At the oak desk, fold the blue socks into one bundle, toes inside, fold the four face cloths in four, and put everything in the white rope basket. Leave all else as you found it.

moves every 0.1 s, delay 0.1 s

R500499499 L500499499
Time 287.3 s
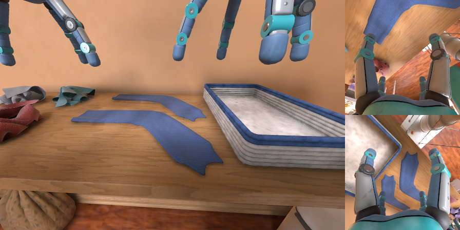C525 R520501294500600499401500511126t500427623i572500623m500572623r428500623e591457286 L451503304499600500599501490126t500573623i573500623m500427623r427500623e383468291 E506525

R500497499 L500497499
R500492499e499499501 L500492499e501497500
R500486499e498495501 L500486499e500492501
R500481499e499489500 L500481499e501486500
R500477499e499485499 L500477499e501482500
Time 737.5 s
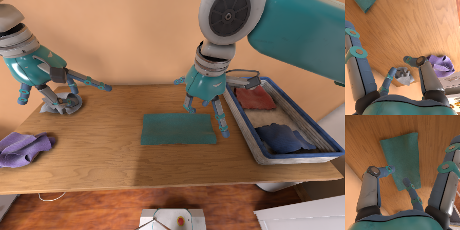C548 R514560308498599514415506448026t500470623i598500606m500509623r402500607e583519277 L431553311499599512523512403028t500512623i598500607m500471623r401500606e386448284 E500548

R492499503496515501500 L486498509496497500500
R492498504496515501500 L485498509496497500500
R492498504495515501500e487498503 L484498509496496500500
R492499503495515501500e489494506 L484498508496496499500
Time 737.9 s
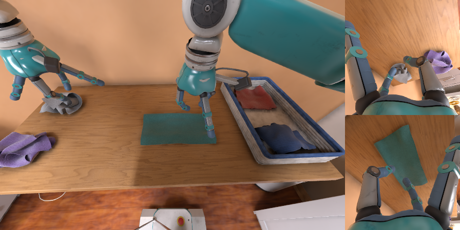C548 R510560310500600507404502472026t500470623i598500606m500509623r402500607e575520278 L424553315499600506529506404028t500512623i598500607m500471623r401500606e383448282 E500548

R493499503496514500500e491495505 L486498508497497499500
R493499503497512500500 L488499507498498500500
R495498502498510501500 L491499505498498500500
R497498501499507501500 L493498503498498500500
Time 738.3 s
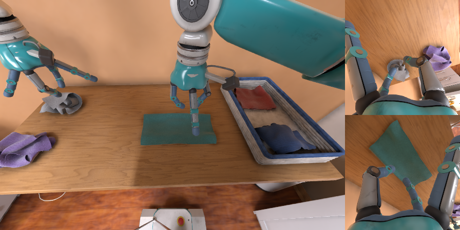C548 R508560311500600502401500490026t500470623i598500606m500509623r402500607e572519279 L418553319500600502532502405028t500512623i598500607m500471623r401500606e381449281 E500548

R498499499499503500500 L496498502
hold
L500499499
hold
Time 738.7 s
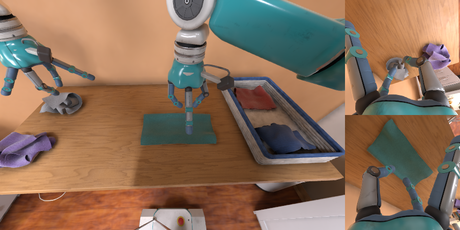C548 R507560311500600500400500496026t500470623i598500606m500509623r402500607e570519279 L416553320500600500534500406028t500512623i598500607m500471623r401500606e381450281 E500548

Rm500510500
Rm500509500
Rm500509499
Rm500511500
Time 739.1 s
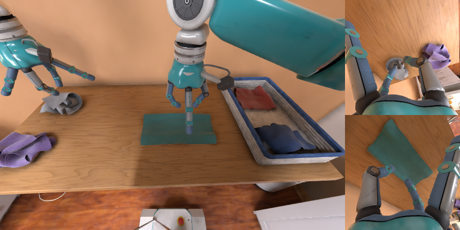C548 R507560311500600500400500496032t500470623i598500606m500516623r402500607e570519279 L416553320500600500534500406028t500512623i598500607m500471623r401500606e381450281 E500548

Rm500512500
Rm500511501
hold
hold
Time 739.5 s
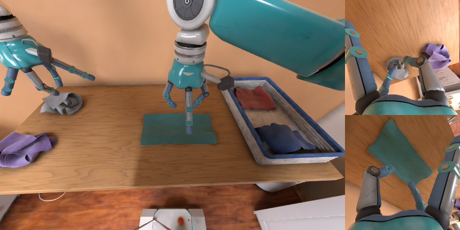C548 R507560311500600500400500496044t500470623i598500606m500527623r402500607e570519279 L416553320500600500534500406028t500512623i598500607m500471623r401500606e381450281 E500548

hold
hold
R499502500
R498507500
R496512500500501500500
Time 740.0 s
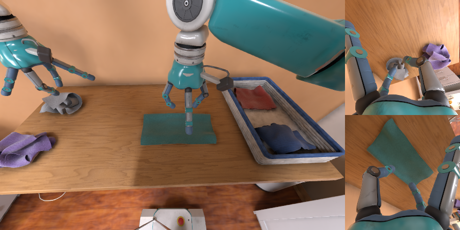C548 R507561312500600500400500496046t500470623i598500606m500530623r402500607e570519279 L416553320500600500534500406028t500512623i598500607m500471623r401500606e381450281 E500548

R495515500
R495519500
R495521500
R496522499
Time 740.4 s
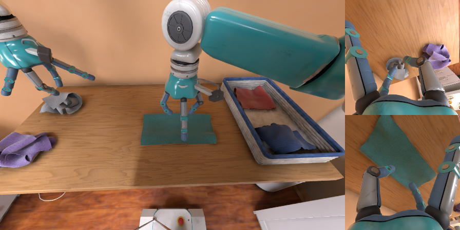C548 R505569312500600500400500497046t500470623i598500606m500530623r402500607e568520277 L416553320500600500534500406028t500512623i598500607m500471623r401500606e381450281 E500548

R497523499501501500500
R498522499
R498522499
R499520500
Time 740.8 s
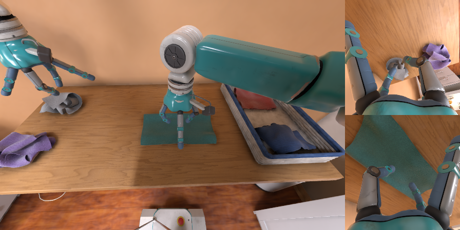C548 R503580312500600500400500498046t500470623i598500606m500530623r402500607e566523275 L416553320500600500534500406028t500512623i598500607m500471623r401500606e381450281 E500548

R499517500
R500513499
R501509499
R500504499
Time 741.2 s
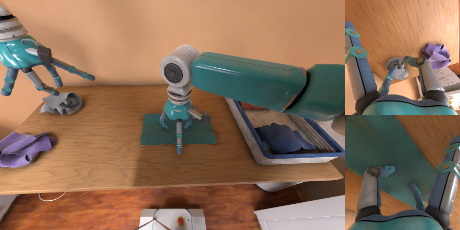C548 R503587312500600500400500498046t500470623i598500606m500530623r402500607e564524273 L416553320500600500534500406028t500512623i598500607m500471623r401500606e381450281 E500548

hold
hold
Rt500509500m500491500
Rt500517501m500491502
R501502499t500519499m500489500
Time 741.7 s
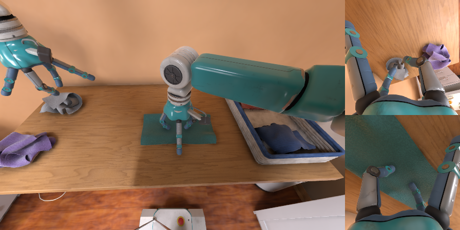C548 R503587312500600501400500498044t500471623i598500606m500529623r402500607e563525273 L416553320500600500534500406028t500512623i598500607m500471623r401500606e381450281 E500548

R501502499t500521496m500487498
Rt500519494m500486497
Rm500486496
Rm500486496
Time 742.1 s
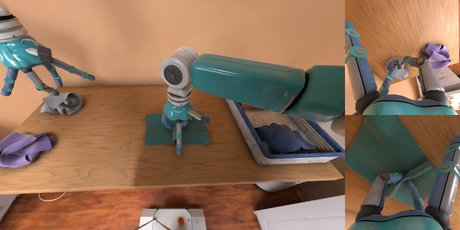C548 R503588312500600501400500498005t500496620i598500606m500515622r402500607e564525273 L416553320500600500534500406028t500512623i598500607m500471623r401500606e381450281 E500548

Rm500486495
Rm500485494
Rm500485493
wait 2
R502498499
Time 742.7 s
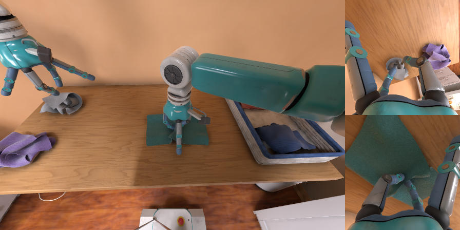C548 R503587312499600501400499498003t500496621i598500606m500512623r402500607e564525273 L416553320500600500534500406028t500512623i598500607m500471623r401500606e381450281 E500548

R502494499
R501488499
R500483499
R500480499
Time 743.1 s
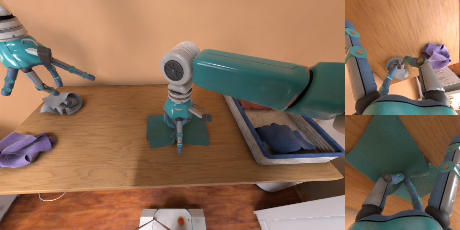C548 R503584312500600501400500498002t500496622i598500606m500511623r402500607e564524274 L416553320500600500534500406028t500512623i598500607m500471623r401500606e381450280 E500548

R500478499
R500477499
R500477500
R500476500
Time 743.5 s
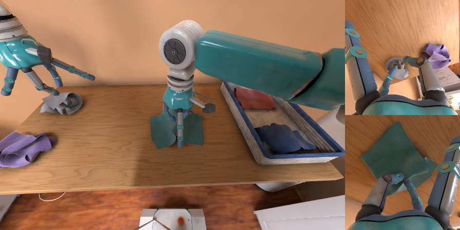C548 R503574312500600501400500498002t500496622i598500606m500511623r402500607e566522276 L416553320500600500534500406028t500512623i598500607m500471623r401500606e381450281 E500548

R501474500
R502474500
R502476501
R502479501
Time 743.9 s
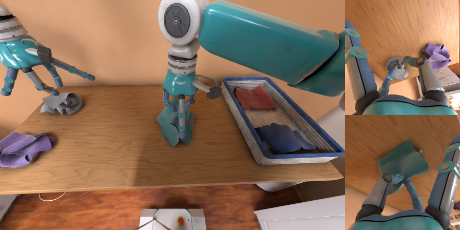C548 R504565312500600501400500498002t500496622i598500606m500511623r402500607e567520278 L416553320500600500534500406028t500512623i598500607m500471623r401500606e381450281 E500548

R502482501
R504486503
R505490504500500501500
R507491506
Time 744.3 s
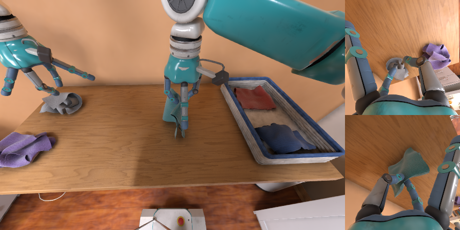C548 R505558314500600501400500498002t500496622i598500606m500511623r402500607e568517280 L416553320500600500534500406028t500512623i598500607m500471623r401500606e381450281 E500548

R509492508501500501500
R511492510501500501500
R513493512501500501500
R515493514501500501500
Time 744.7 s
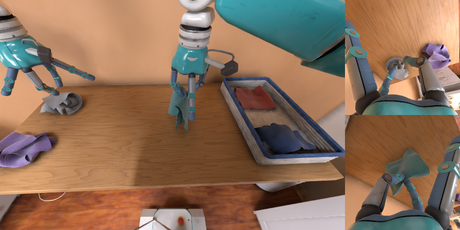C548 R509555318498600501400498498002t500496622i598500606m500511623r402500607e571516281 L416553320500600500534500406028t500512623i598500607m500471623r401500606e381450281 E500548

R517494515501500502500
R518495517
R519496518501500501500
R518496517
